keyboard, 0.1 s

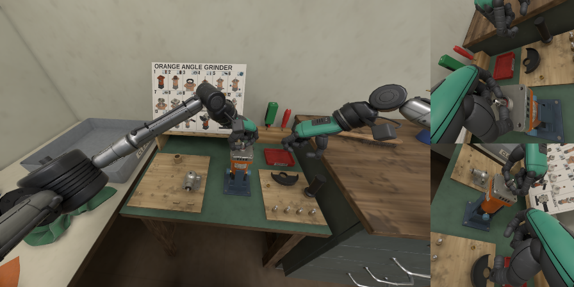R 258 317 326, 0 100 1, -90 -1 43, 20, tips 16 22 106, 17 71 108, 6 44 74, -10 40 66, -21 39 60. L 91 325 369, 1 100 4, -91 3 -41, 7, tips 18 -31 106, 18 -61 107, 6 -45 65, -10 -42 58, -22 -41 53. Base. Head 0 31. Camera 520, 0 64 77, 100 0 0

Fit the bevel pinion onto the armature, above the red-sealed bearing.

L> z11 thumb 0 1 0 index 0 -2 0 middle 0 1 3 ring 0 1 1 little -1 0 3
